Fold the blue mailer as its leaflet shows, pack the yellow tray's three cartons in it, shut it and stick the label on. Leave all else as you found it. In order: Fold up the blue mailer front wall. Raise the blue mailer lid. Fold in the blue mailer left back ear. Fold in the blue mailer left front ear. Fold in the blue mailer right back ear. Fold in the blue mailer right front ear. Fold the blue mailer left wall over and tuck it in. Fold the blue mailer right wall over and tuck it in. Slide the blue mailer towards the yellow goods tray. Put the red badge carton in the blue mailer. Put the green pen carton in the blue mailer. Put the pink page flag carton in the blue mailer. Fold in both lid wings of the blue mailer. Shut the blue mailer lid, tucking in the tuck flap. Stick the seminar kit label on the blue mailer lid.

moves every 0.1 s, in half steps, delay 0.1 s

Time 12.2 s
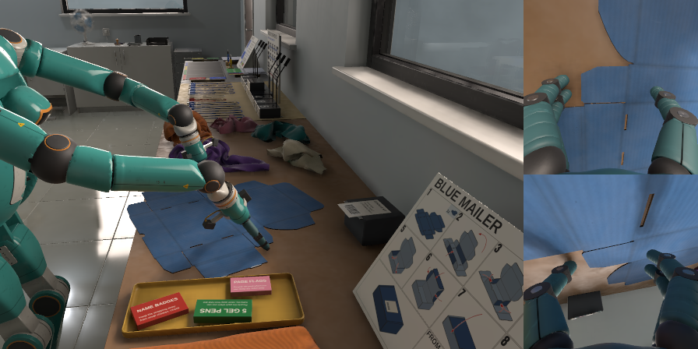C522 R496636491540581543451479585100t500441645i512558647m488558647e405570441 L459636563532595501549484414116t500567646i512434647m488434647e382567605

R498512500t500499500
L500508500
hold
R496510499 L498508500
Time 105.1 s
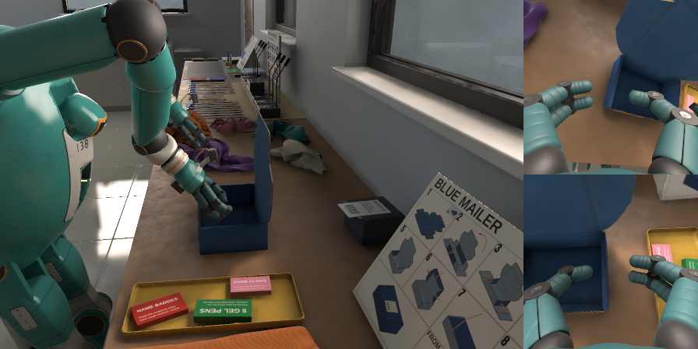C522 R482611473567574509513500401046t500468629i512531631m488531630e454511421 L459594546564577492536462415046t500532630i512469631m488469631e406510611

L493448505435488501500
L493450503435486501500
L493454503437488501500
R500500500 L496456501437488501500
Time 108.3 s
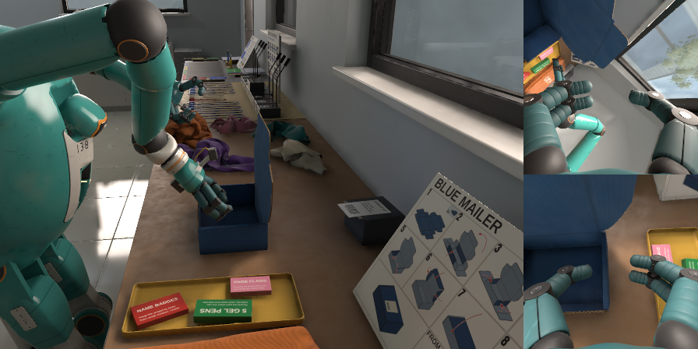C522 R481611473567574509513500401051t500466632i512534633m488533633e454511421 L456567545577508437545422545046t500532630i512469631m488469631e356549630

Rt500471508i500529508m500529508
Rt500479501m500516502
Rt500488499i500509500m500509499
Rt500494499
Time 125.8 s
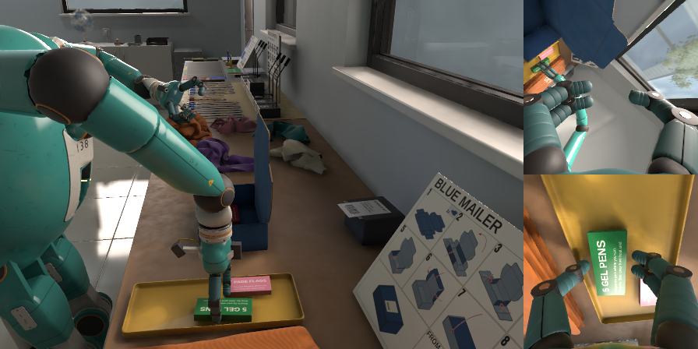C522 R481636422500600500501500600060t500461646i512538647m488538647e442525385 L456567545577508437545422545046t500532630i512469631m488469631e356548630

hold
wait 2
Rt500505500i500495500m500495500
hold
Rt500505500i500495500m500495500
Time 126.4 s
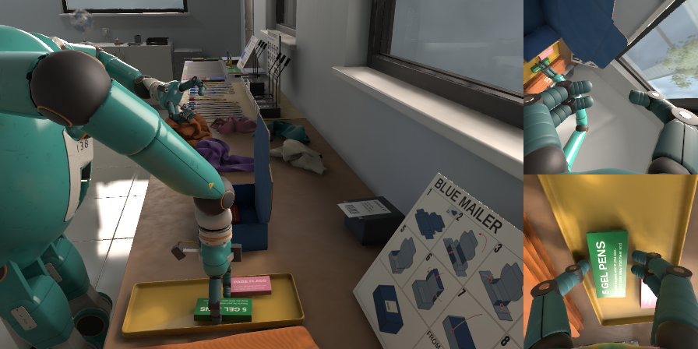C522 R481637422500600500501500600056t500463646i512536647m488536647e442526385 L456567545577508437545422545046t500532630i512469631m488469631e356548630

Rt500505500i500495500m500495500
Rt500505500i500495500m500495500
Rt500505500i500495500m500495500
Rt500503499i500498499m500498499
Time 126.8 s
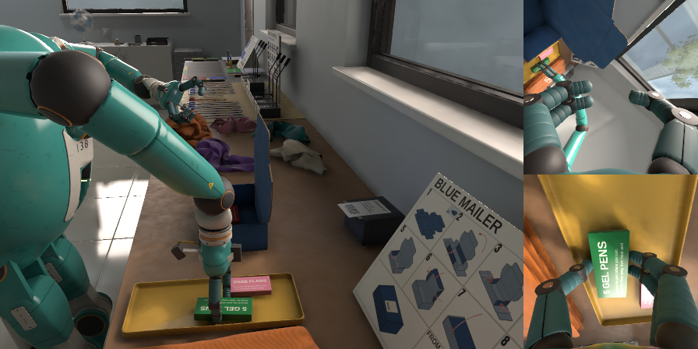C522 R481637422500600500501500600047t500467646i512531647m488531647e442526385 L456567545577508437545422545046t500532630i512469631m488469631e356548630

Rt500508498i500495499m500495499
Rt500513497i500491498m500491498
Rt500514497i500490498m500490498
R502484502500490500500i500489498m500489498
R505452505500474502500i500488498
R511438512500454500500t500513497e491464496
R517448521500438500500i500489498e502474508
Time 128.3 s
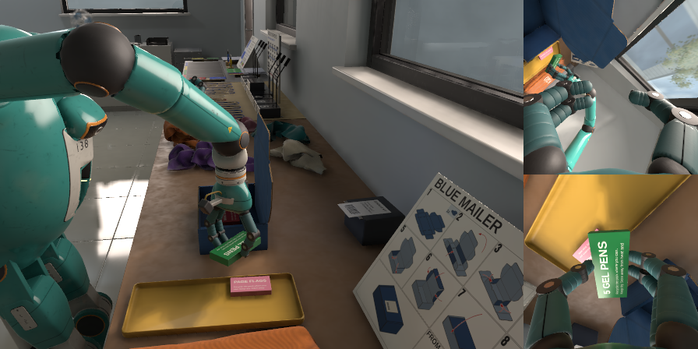C522 R487618449500600500416500555045t500469645i512531647m488531647e449519398 L456567545577508437544422545046t500532630i512469631m488469631e356548630

R492494604502454500500e523506571
R486502599500456500500
R488498599500458500500
R486502597502460500500
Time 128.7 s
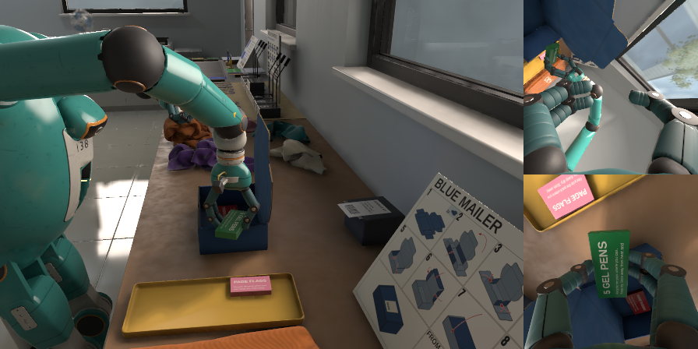C522 R484617472500600499402500521045t500469645i512531647m488531647e455521415 L456567545577508437544422545046t500532630i512469631m488469631e356548630

R486504597502462500500e510516578
R488502597500464500500e505514583
R487506601500474500500e502520587
R485514610502488500500e496528595
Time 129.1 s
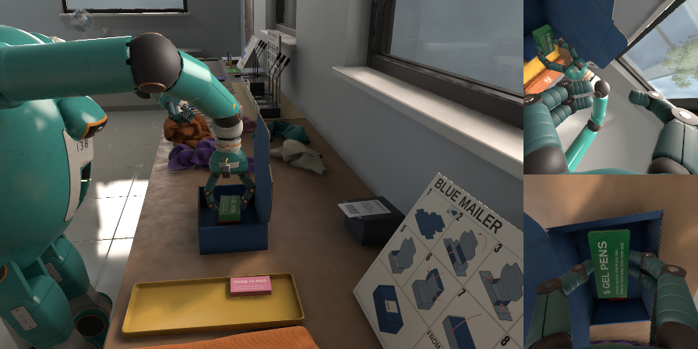C522 R481618494500600499400500492045t500469645i512531647m488531647e457525432 L456567545577508437544422545046t500532630i512469631m488469631e356548630

R485524603
R490530578
R494546546
R498556519500500498500
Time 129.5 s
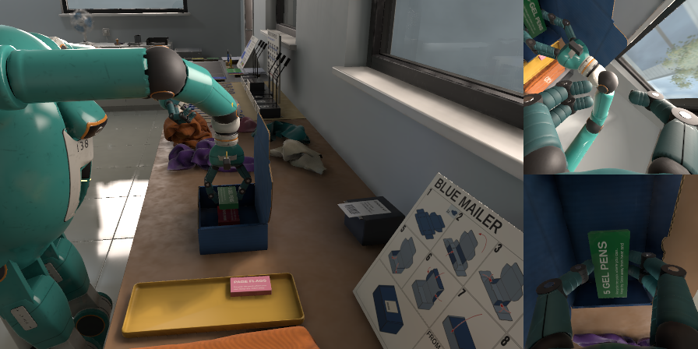C522 R478623515499600500401499486045t500469645i512531647m488531647e455533451 L456567545577508437545422545046t500532630i512469631m488469631e356548630

R499552504
R500534502
R500520500
R500512500
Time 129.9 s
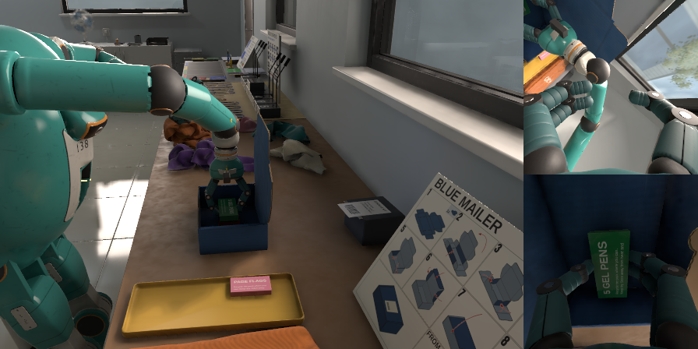C522 R478634518500600500401500486045t500469645i512531647m488531647e453541456 L456567545577508437545422545046t500532630i512469631m488469631e356548630

R500508500
R500504500
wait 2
R500500500
hold
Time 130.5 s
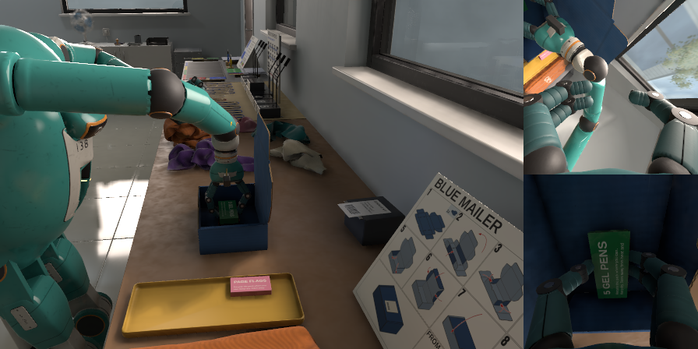C522 R477635518500600500401500486045t500469645i512531647m488531646e453542456 L456568545577508437545422545046t500532630i512469631m488469631e356548630

hold
hold
R500500500
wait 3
Rt500509498i500492499m500492499
Rt500503500i500498500m500498500
Rt500499500i500501500m500501500
Rt500498500i500502500m500502500
Rt500497500i500503500m500503500
Rt500496500i500504500m500504500
Rt500495500i500505500m500504500
hold
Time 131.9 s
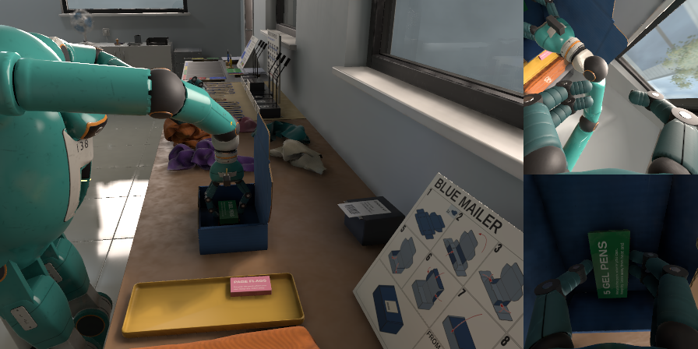C522 R478635518500600500401500486054t500464646i512535647m488535647e453542456 L456567545577508437545422545046t500532630i512469631m488469631e356548630

Ri500502500m500502500
hold
R500490498
R502452489
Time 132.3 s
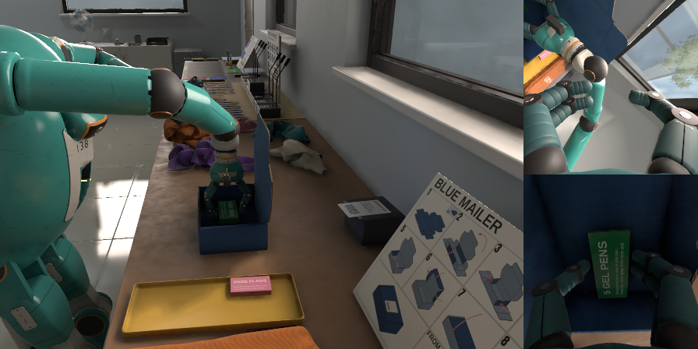C522 R477634518500600500401500486059t500461646i512537647m488537647e453541455 L456568545577508437545422545046t500532630i512469631m488469631e356548630

R505420476500506500500
R509430447500520500500e516438441
R509460418500534502500e514450423
R513476391500540502500e510460404
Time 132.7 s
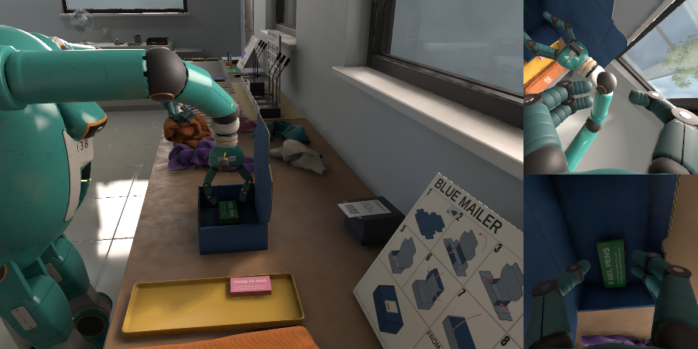C522 R479620507500600500400500501059t500461646i512537647m488537647e457529443 L456568545577508437545422545046t500532630i512469631m488469631e356548630

R518482375500540500500e504466393
R518490375500546500500e496472396
R516498382498556502500e491480408
R520498385498566500500e484484415
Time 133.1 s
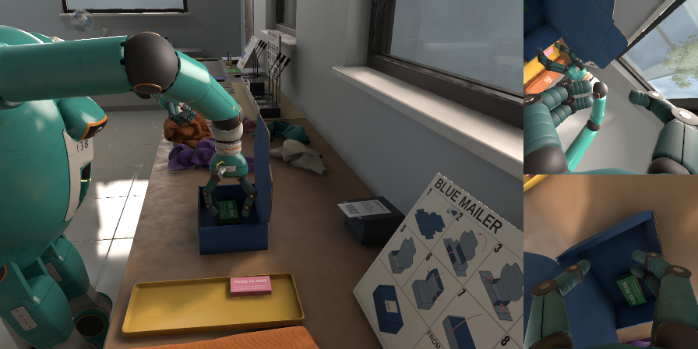C522 R483618483500600500405500531059t500461646i512537647m488537647e457524425 L456568545577508437545422545046t500532630i512469631m488469631e356548630

R523502389498574500500e481486422
R526502392500578500500e479490431
R528506394500578500500e480496437
R532510403500578500500e481500451
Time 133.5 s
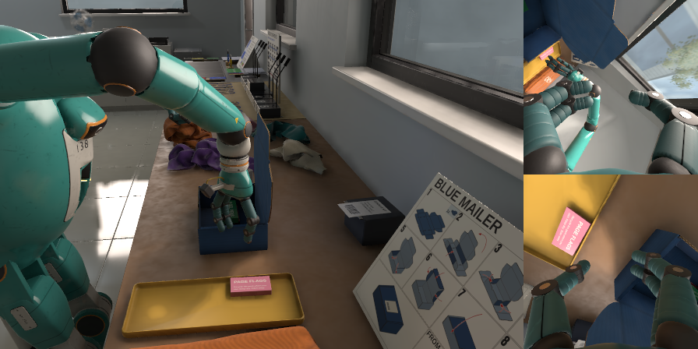C522 R489618455500600500443500582059t500461646i512537647m488537647e451520404 L456567545577508437544422545046t500532630i512469631m488469631e356548630

R531524416498574500500
R533528434498564500500
R525532454500548500500
R515518476500524498500
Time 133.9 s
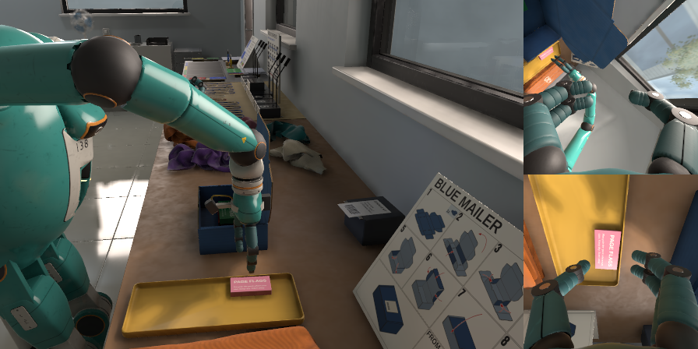C522 R495623441499600500484500599059t500461646i512537647m488537647e450523399 L456568545577508437545422545046t500532630i512469631m488469631e356548630

hold
R500500502500500500500
hold
hold
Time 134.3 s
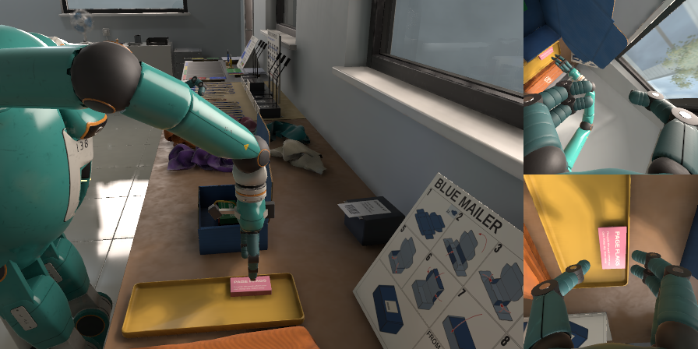C522 R497625440500600500491500600059t500461646i512537647m488537647e450525398 L456567545577508437545422545046t500532630i512469631m488469631e356548630

R499518496
R496534493
R496542493e506520507
R499538496
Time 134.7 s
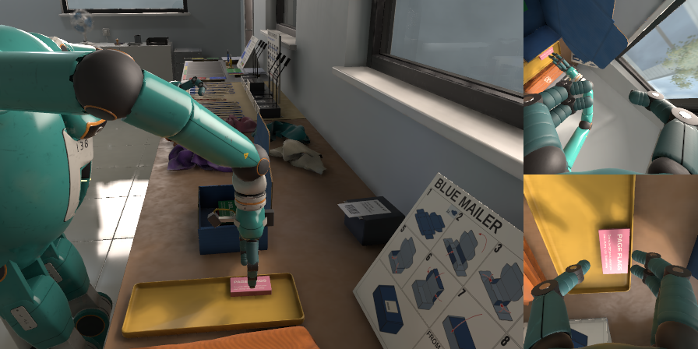C522 R496631438500600500491500600059t500461646i512537647m488537647e450528399 L456567545577508437545422545046t500532630i512469631m488469631e356548630

R500532500
R500524500
R500512500
hold
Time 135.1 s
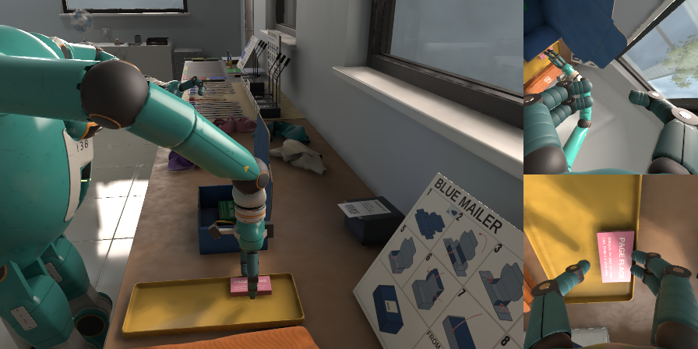C522 R496635438500600500490500600058t500461646i512537647m488536646e451531400 L456567545577508437544422545046t500532630i512469631m488469631e356548630

Ri500501500
Rm500502500
hold
R500506498
R500502498i500502501
R500500498m500503501
hold
R500500500m500502501
hold
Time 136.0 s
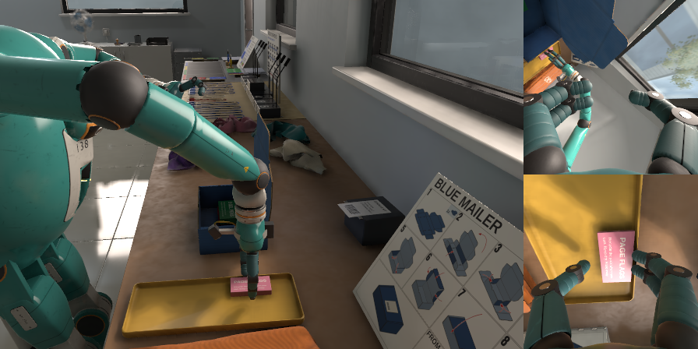C522 R496635438500600500491500600060t500461646i512538647m488538647e451531399 L456567545577508437545422545046t500532630i512469631m488469631e356548630

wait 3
R500500500
hold
Ri500499500m500500501
Rm500499500
hold
hold
R499502496
R500502492
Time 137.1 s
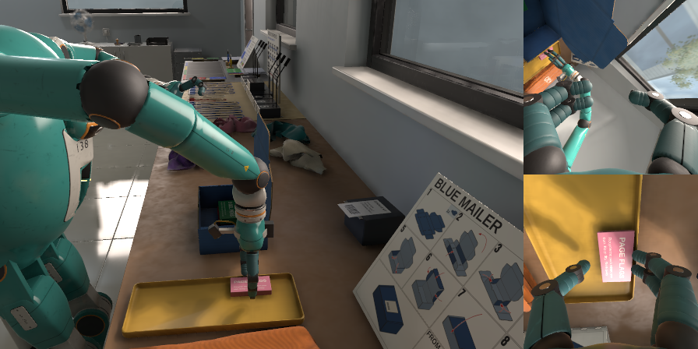C522 R496635438500600500491500600060t500461646i512538647m488538647e451531400 L456567545577508437545422545046t500532630i512469631m488469631e356548630

R500502482
R503502475
R502502473
R501502477
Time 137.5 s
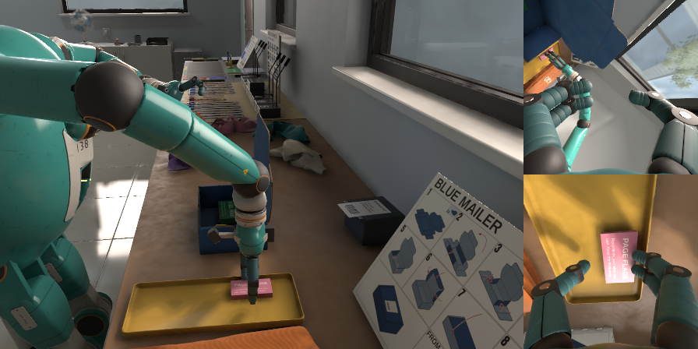C522 R497635433500600500490500600060t500461646i512538647m488538647e449531397 L456567545577508437545422545046t500532630i512469631m488469631e356548630

R501500485
hold
hold
hold
R499498506t500498500i500502500m500502500
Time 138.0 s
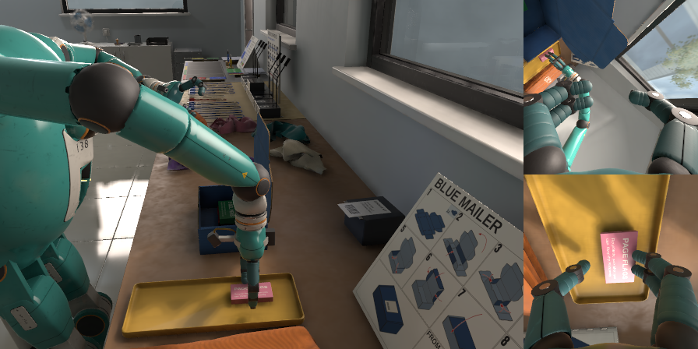C522 R497635431500600500491500600060t500461646i512538647m488538647e449531396 L456567545577508437545422545046t500532630i512469631m488469631e356548630

R500496510
R499498515
R499502516
R500506510500498500500
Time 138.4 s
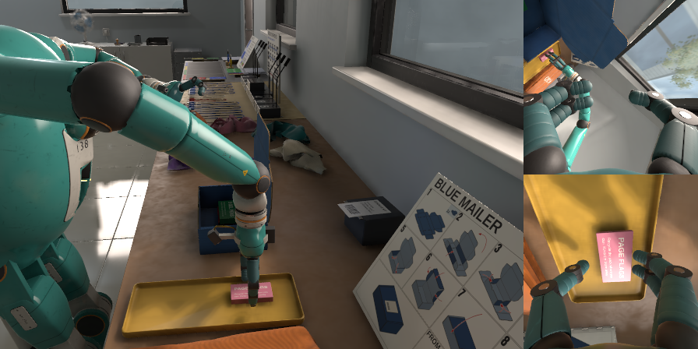C522 R496635434500600500490500600063t500460646i512539647m488539647e450531397 L456567545577508437545422545046t500532630i512469631m488469631e356548630

R500510502
R500512500
R500510500
R500510500
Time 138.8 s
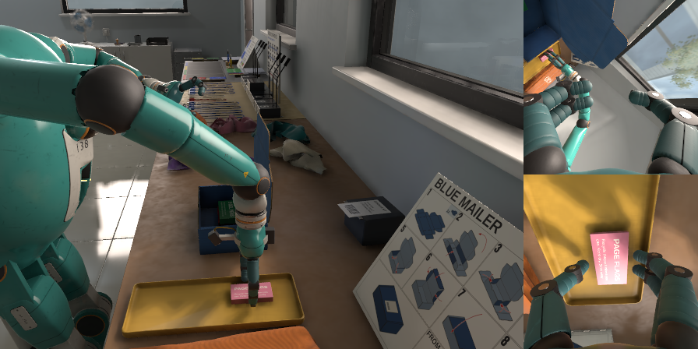C522 R497637435500600500490500599063t500460646i512539647m488540647e450533398 L456567545577508437545422545046t500532630i512469631m488469631e356548630

R500510500
R500506500
hold
hold
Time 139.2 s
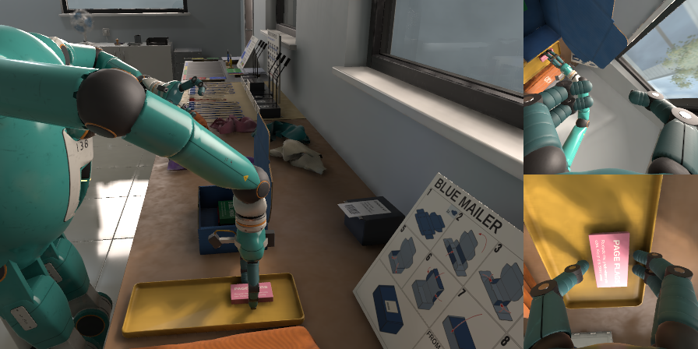C522 R497638435500600500490500599063t500460646i512539647m488539647e450534398 L456567545577508437545422545046t500532630i512469631m488469631e356548630

Rt500505500i500495500m500495500
hold
Rt500505500i500495500m500495500
R500504498t500505500i500495500m500495500
Rt500505500i500495500m500495500
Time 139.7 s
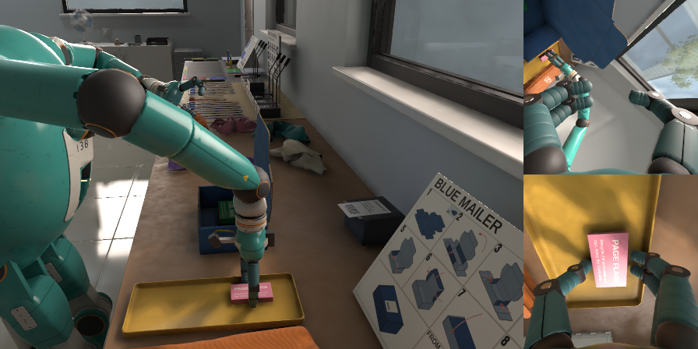C522 R497638435500600501490499599054t500464646i512536647m488536647e450534398 L456568545577508437545422545046t500532630i512469631m488469631e356548630

Rt500505500i500495500m500495500
Rt500505500i500495500m500495500
Rt500501500i500499500m500495500
Rt500504499i500497499m500497499
Rt500509498i500493499m500494499
Rt500514496i500489498m500490498
Rt500514496m500489498
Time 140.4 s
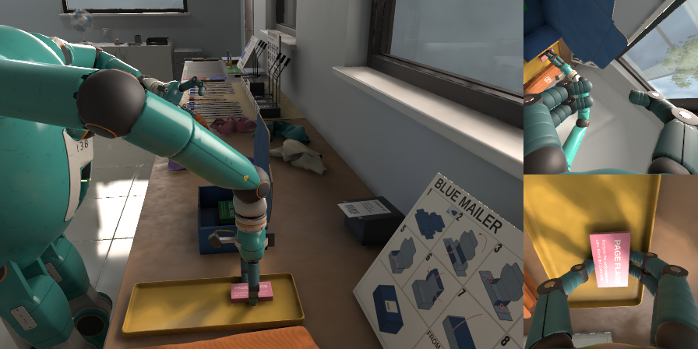C522 R497638435500600501490499599047t500469646i512533647m488533647e450534398 L456568545577508437545422545046t500532630i512469631m488469631e356548630

R498484498498490500500i500488498m500488498
R494452501498472500500e494462493
R492432510500452500500e492450490
R482440520500434500500m500489498e492460490
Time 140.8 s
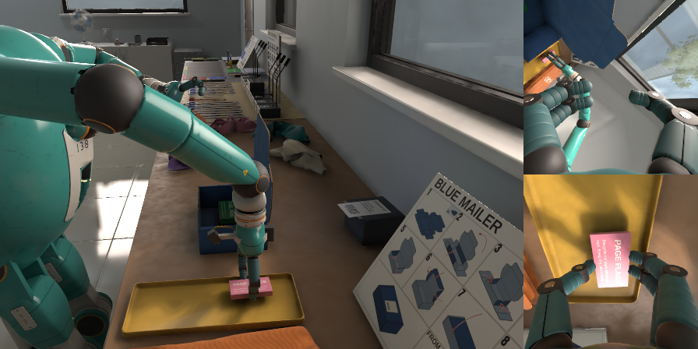C522 R496631435500600500475500597045t500470645i512532647m488532647e449527396 L457567545577508437544422545046t500532630i512469631m488469631e356548630

R475458534498426500500
R476462550498426500500
R474468571500428502500
R471472594500430502500e517486543
